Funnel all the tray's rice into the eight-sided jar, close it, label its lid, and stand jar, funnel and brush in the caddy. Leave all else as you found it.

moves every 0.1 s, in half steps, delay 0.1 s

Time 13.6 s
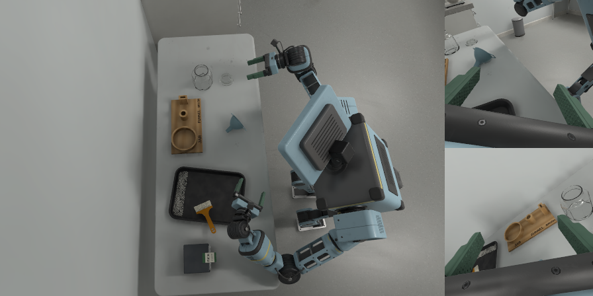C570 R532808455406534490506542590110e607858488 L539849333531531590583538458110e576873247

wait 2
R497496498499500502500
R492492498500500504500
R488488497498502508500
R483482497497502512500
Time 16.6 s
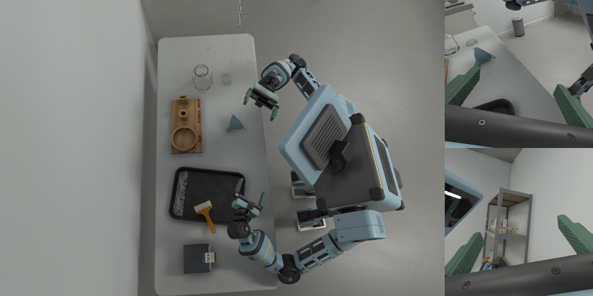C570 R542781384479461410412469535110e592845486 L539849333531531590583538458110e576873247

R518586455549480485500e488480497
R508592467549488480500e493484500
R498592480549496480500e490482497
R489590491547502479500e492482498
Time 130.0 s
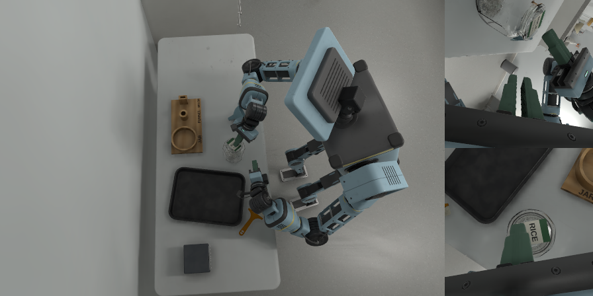C570 R517844381463584460428501569005e541831474 L543843355495544590476412542008e608859281

R466480568478476513540 L530494406485510526500e538480439
R492506579478476513540 L530498406485510526500e544478442
R524534570477474515540 L532498407483510525500e548478447
R544552552479474516540 L532498407482510526500e550476451
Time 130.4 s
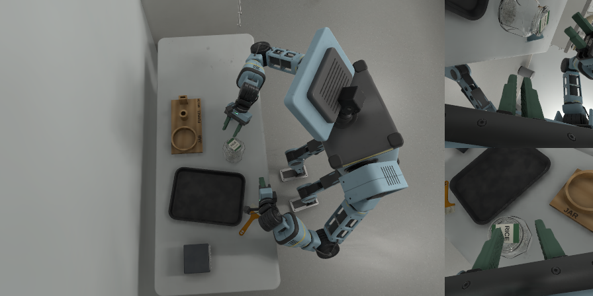C570 R512841396463572441416502555062e559825501 L549842334491553584497415553008e617854269

R553560532481478512540 L531500404485510526500e553478454
R554554516482480510500 L529500403485508526500e555476458
R540542507486484508500 L528500405483508525500e556476464
R526524504492490505500 L529500408483510525500e553476469
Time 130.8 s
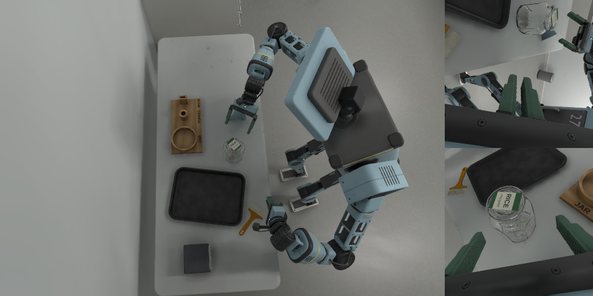C570 R524854402468560427408501540109e574818514 L556842312485561578517424563008e630849259

R511512502496496502500 L525500415486510524500
L523500425488508521500e550472474
L517500445489504514500e541468473
L509500468493502508500e527474481
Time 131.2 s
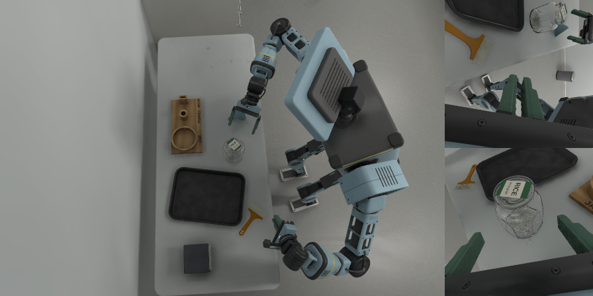C570 R526856403469557424407500537109e575817515 L561841294479566572533435569008e641843253

L504500486498502503500e512488491
hold
hold
hold
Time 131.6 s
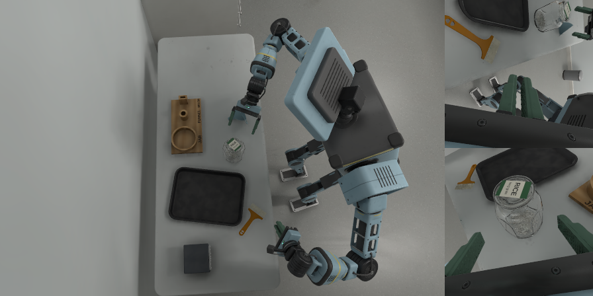C570 R526856403469557424407500537109e575817515 L562842292478566571536438569008e642841252

R499508495
R495518485
R489532475
R484542465500498500500e483556466
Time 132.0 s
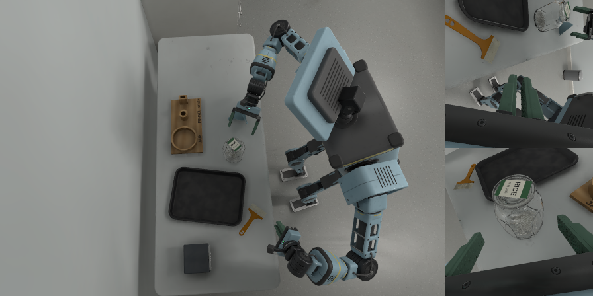C570 R525858400469557424407500537109e573823512 L562841292478566571536438569008e642841252

R482546459
R483544458500498500500
R485540459
R484534460
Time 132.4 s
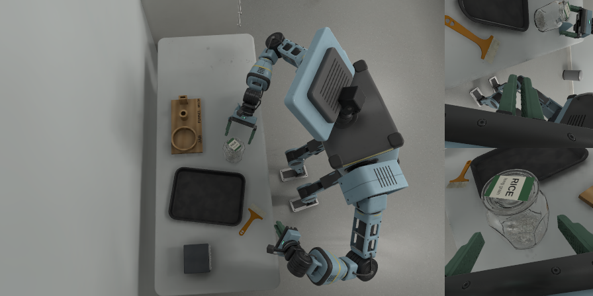C570 R521868391471557424407500536109e570836502 L562842292478566571536438569008e642841252

R485530463
R488528465
R491522472
R492514482
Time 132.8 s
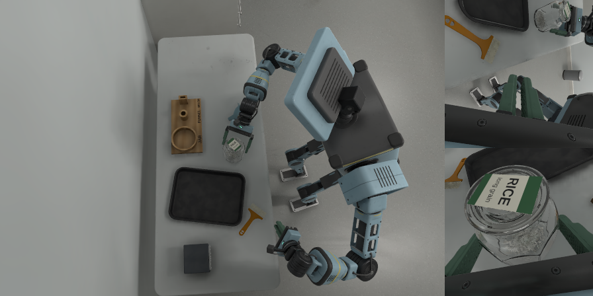C570 R518875383471557424407500536109e568844494 L562842292478566571536438569008e642841252

R496506491
R499502497
hold
R500500500500500500460
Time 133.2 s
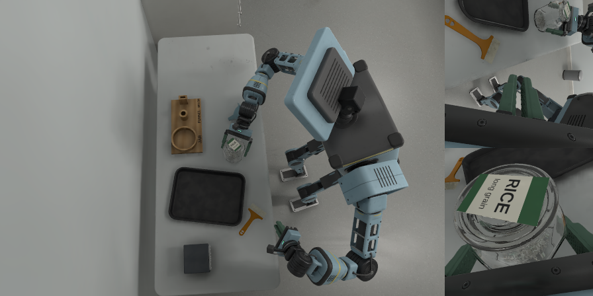C570 R517876381471557424407500536109e567845493 L562841292478566571536438569008e642841252

R500500500500500500460
R500500500500500500460
R500500500500500500490
R500500500500500500490
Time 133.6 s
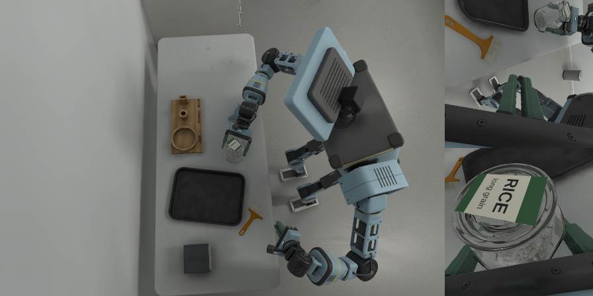C570 R517876381471557424407500536102e567845493 L562842292478566571536437569008e642841252

R500500500500500500490
hold
hold
hold
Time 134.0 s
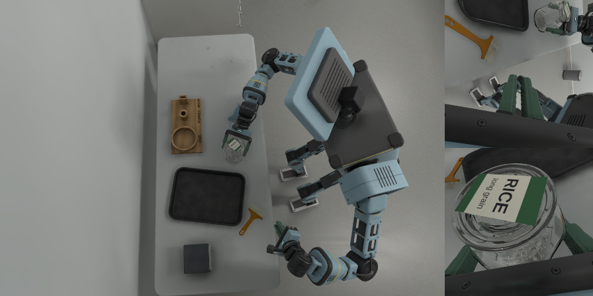C570 R517876381471557424407500536102e567845493 L562842292478566571536437569008e642841252

hold
R500488500 L492500509499498502500
R495474501 L482502519500496504500
R470454503500508500500 L466502538499494506500
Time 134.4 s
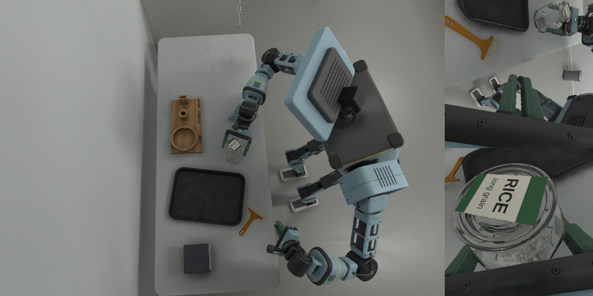C570 R517875381471558424407500536102e567844493 L561842293476566571536438570008e641842253

R445448507500516500500e476486490 L451504555499492509500
R420454513499520502500e471488485 L442504566500490512500
R403466519499524502500e472494481 L437506572500490512500
R398478523499526502500e475498476 L435506575499490513500
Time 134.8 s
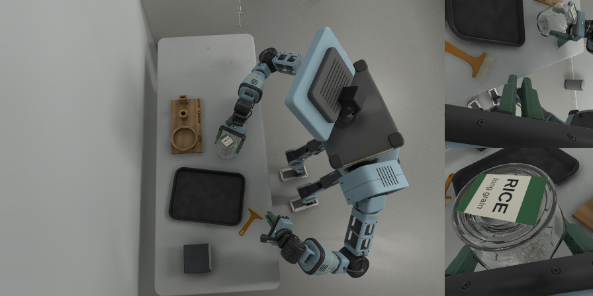C570 R503866384462558428412500547102e561842490 L550843306467565569536441572008e631847258

R396480527499526502500e476498474 L432502576499488513500
R397488529499526502500e475500471 L432502576499488513500
R397492529499526502500e473500470 L433504574499488513500
R399498533499526502500 L435504575499488513500
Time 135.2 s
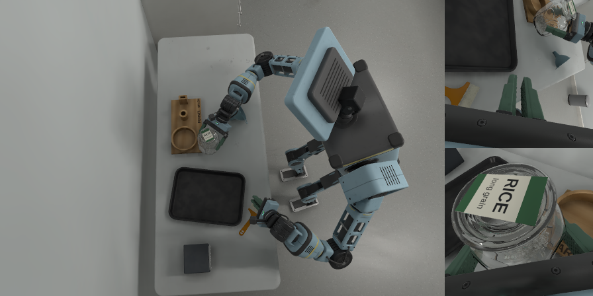C570 R480863389448558437423500564102e555842484 L535843323456562565535445576008e618853267

R401500534501526503500 L435504575499488513500
R408506534502526501500 L433504574499488513500e451524564
R421512532500522500500 L434506572499488513500
R445512526499516502500 L434506572499488513500
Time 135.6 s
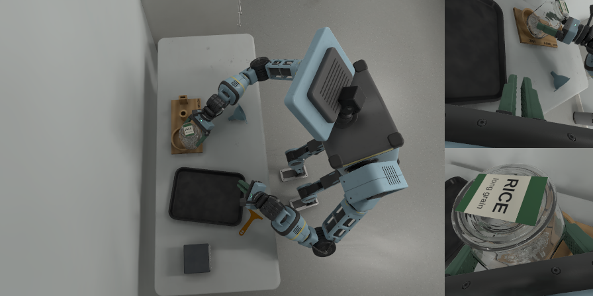C570 R459864396437558448437500577102e550842476 L520844340444557561534449579008e606857280

R468508518501510503500 L436506573499488513500
R486502508 L441504568499490513500
L449504558500490512500
L464504541500492507500
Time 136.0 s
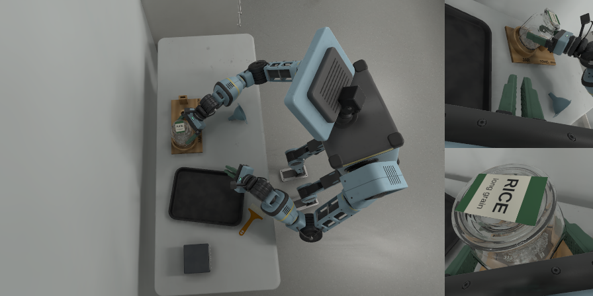C570 R452866400434558452442500581102e549842474 L506845355435551556532453582008e598859294

L479502524500496504500
L489500510
hold
hold
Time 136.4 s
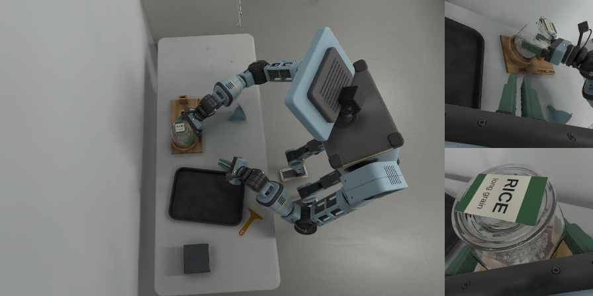C570 R452866399434558452441500581102e549842474 L502845360432549554532454583008e596859297

hold
hold
R501504498499500502500
R503512495498500503500
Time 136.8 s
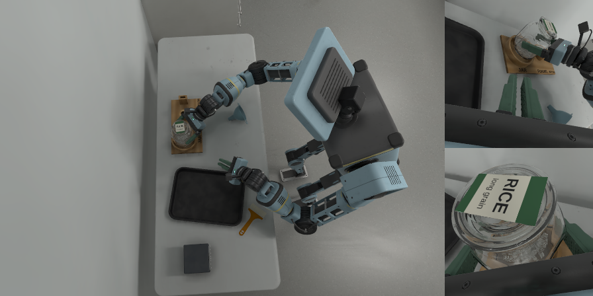C570 R452866399434558452441500581102e549842474 L502845360432549554532454583008e596859297

R505526496
R503534499
R502530501
R500518500 L500500500
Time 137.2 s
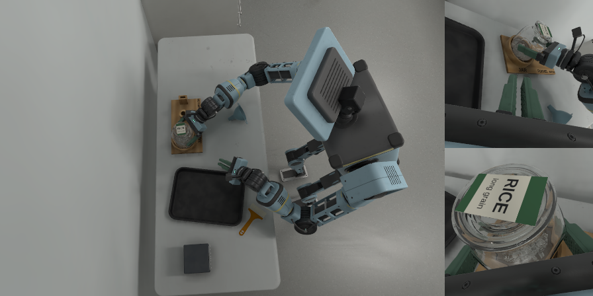C570 R452873399433557452442500581102e551845473 L502845360432549554531454583008e596859297

R502510501
hold
R502510501502500501500
hold
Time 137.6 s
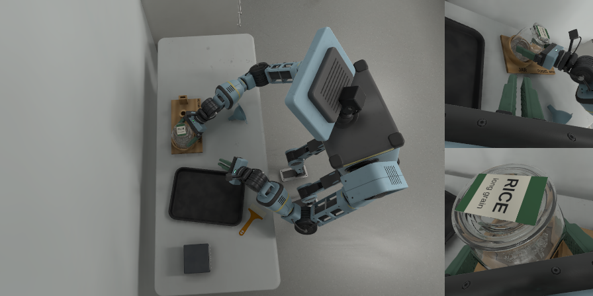C570 R452873399433556452442500581102e551845473 L502845360432549554532454583008e596859297

hold
R500498500500500500500
hold
hold
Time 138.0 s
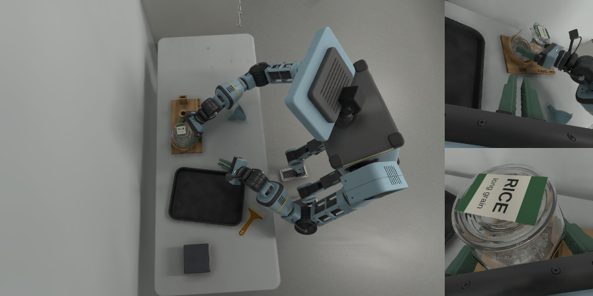C570 R452873399433557452442500581102e551845473 L502845360432550554531454583008e596859297

hold
R500500500500500500510
hold
hold
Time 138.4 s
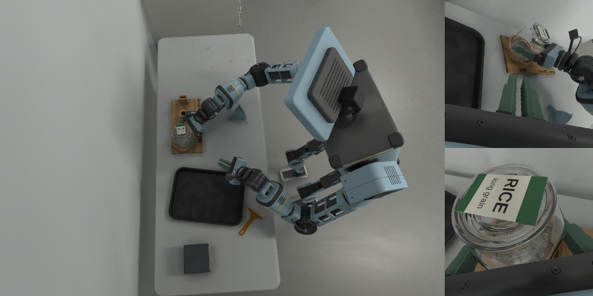C570 R452873399433557452442500581102e550845473 L502845360432549554532454583008e596859297

hold
hold
hold
hold
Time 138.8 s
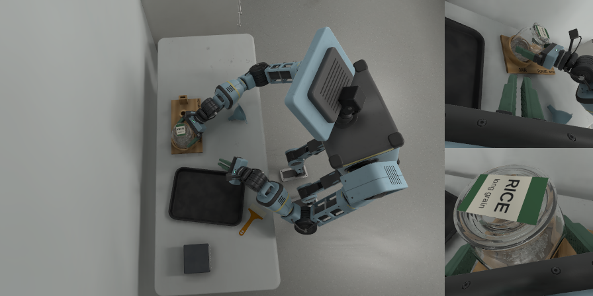C570 R452873399433557452442500581110e551845473 L502845360432549554532454583008e596859297

hold
R509500505501500503500
R521498512
R536484526502500501500
R549466536
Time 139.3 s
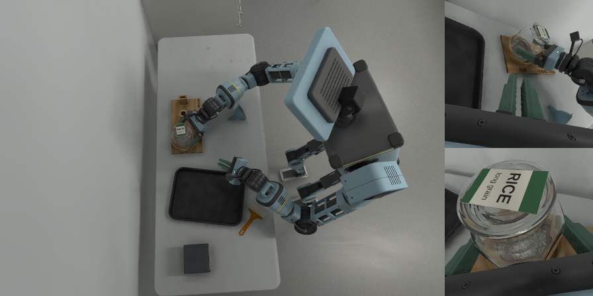C570 R456872401433556452442499581110e554845478 L502845360432549554532454583008e596859297

R560456540
R568450543502502497500
R569444536507506488500
R573444527512508479496
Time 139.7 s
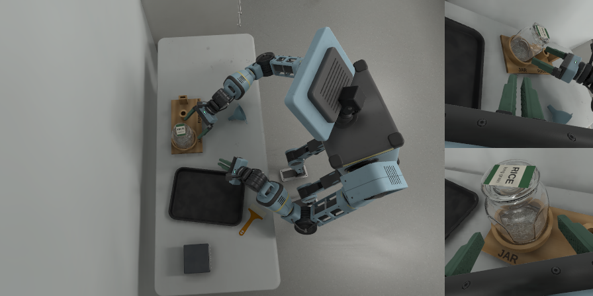C570 R469862410433558454443499582110e560841491 L502845360432549554532454583008e596859297

R580454526516510472500
R586466532517512471500e496458530
R590476540517512471500
R594488542517512471500
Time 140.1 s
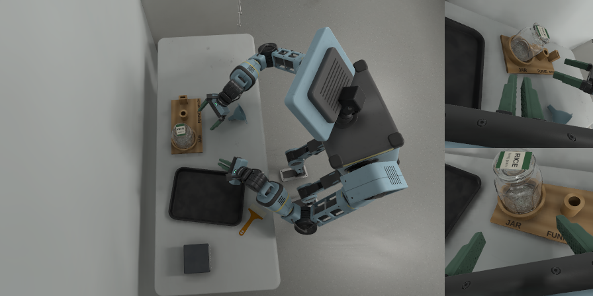C570 R488853417443575467449499586106e561832498 L502845360432549554532454583008e596859297

R595500544517512471500
R594508546517512471497
R593516548517512471497
R590524549517512471500
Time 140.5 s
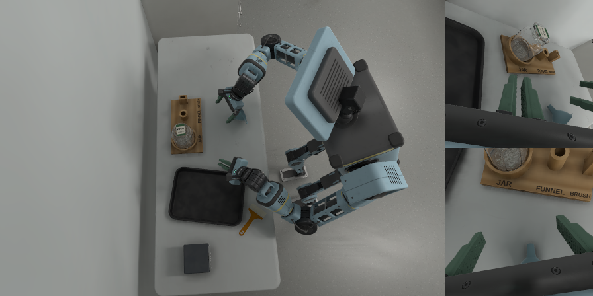C570 R508853426458589482457498590103e564826504 L502845360432549554532454583008e596859297

R579534547515510471500
R565540543513510475500
R544532531510508483500
R525520517506504490500
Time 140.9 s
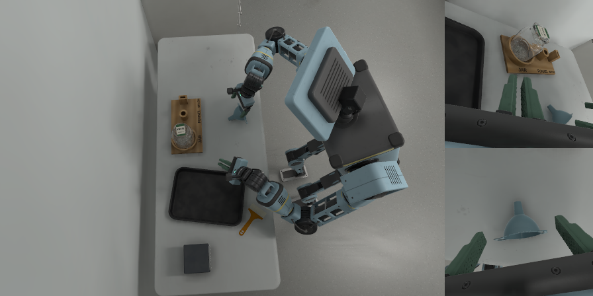C570 R524861436474596494463496593103e569823509 L502845360432549554532454583008e596859297

R512510507
hold
R500500500501500498500
hold
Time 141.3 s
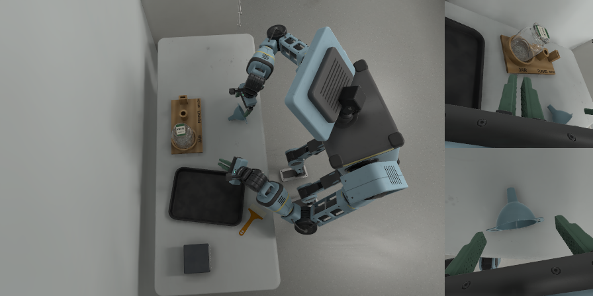C570 R527863438477597496464495593103e569822509 L502845360432549554532454583008e596859297

hold
R497508498
R496520495502500501500
R493536491503500502500
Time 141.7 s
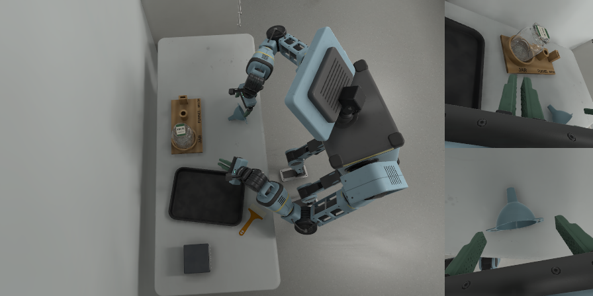C570 R526864437477597497464495593103e569824509 L502845360432549554532454583008e596859297

R488550488505500503500
R487554490
R488554493501500503500
R488550497501500503500
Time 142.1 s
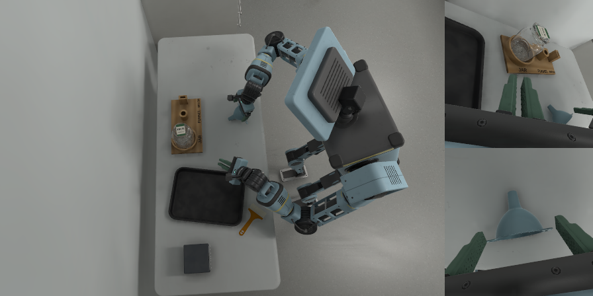C570 R523875435476597499464492593103e569831505 L502845360432549554531454583008e596859297

R489544498502500501500
R491534499
R495524501
hold
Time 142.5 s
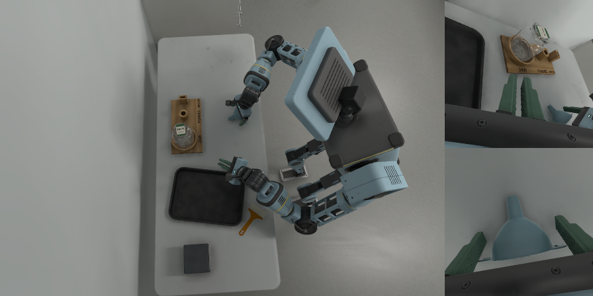C570 R521884435475597500465491593103e570834504 L502845360432549554531454583008e596859297

R500502500
hold
R500500500500500500460
R500500500500500500460
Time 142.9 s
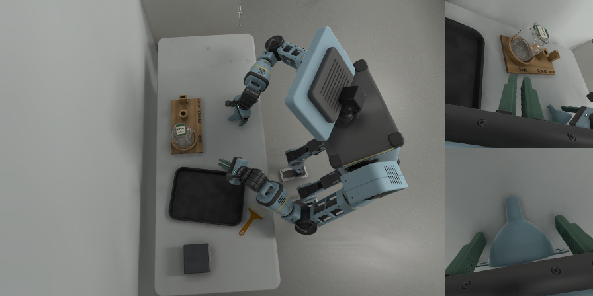C570 R521884435475597500465491593102e570834504 L502845360432549554532454583008e596859297

R500500500500500500460
R500500500500500500460
R500500500500500500490
R500500500500500500490
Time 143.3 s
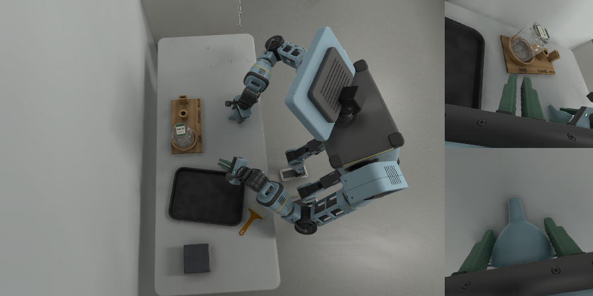C570 R521884435475597500465491593071e570834504 L502845360432549554532454583008e596859297

R500500500500500500490
R500500500500500500490
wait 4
R500486500
R498472499498502499500
R490464497496510495500
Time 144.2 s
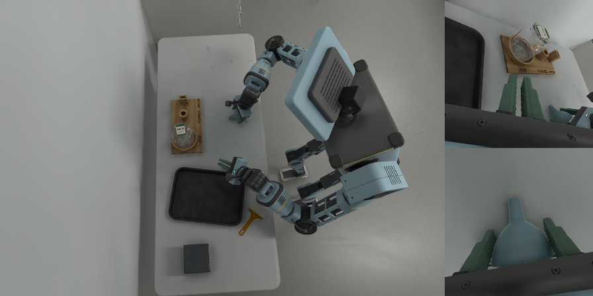C570 R521882435475597500465491593071e570833504 L502845360432549554532454583008e596859297

R485462494492518490500
R480464490487524487500
R476468490485528486500
R476470490486530485500
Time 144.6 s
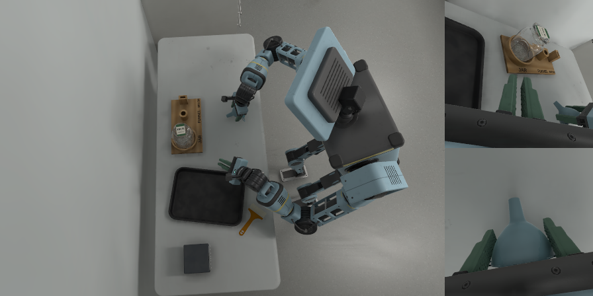C570 R518874433483598495479501598071e566834501 L502845360432549554531454583008e596859297

R474472489486530485500
R471474490485530486500
R470476492485530486500
R469476493485530486500
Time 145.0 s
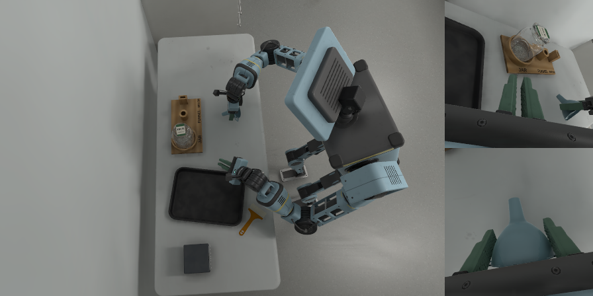C570 R512868431492599487502514599071e562835497 L502845360432549554531454583008e596859297

R469478493486530485500
R466478494486530485500
R465480493485530486500e479486492
R464482495485530486500e479478499
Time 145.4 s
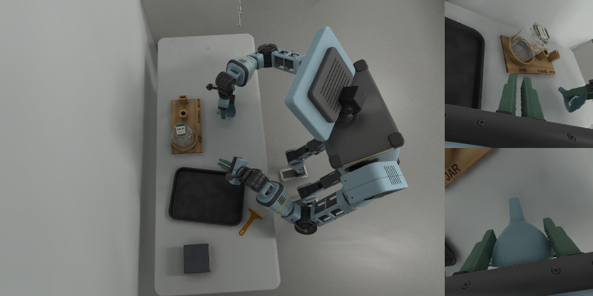C570 R504863430500597476527523593071e557834493 L502845360432549554531454583008e596859297

R464482495485530486500e482486492
R464482495483528485500
R463484496485528486500
R461486495485530486500
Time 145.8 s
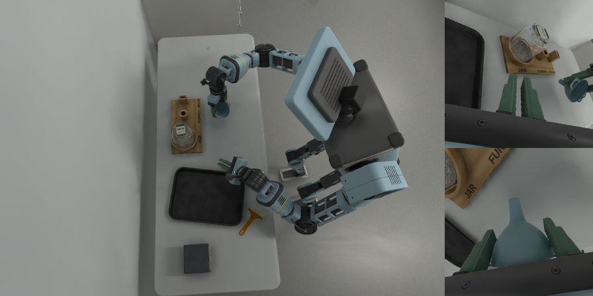C570 R496859429504593464550530582071e553833491 L502845360432549554532454583008e596859297

R461486495485530486500
R461486495486530485500
R460488497486530485500
R459490499485530486500
